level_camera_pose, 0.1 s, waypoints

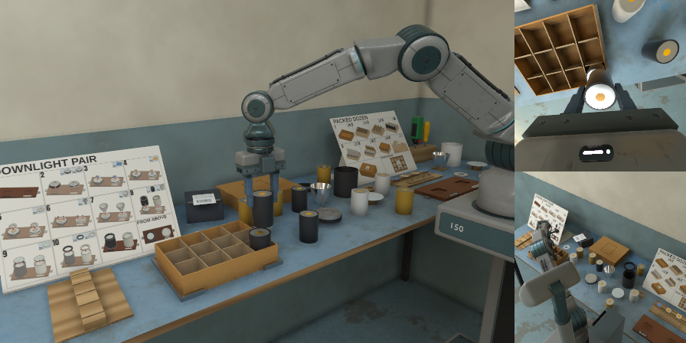R 3 302 825, 1 100 -1, 90 0 43, 54. Base. Camera 469, -1 27 96, 100 3 0
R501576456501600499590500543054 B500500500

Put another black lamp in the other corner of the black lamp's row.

R501575456501600500591499542044 B586500500
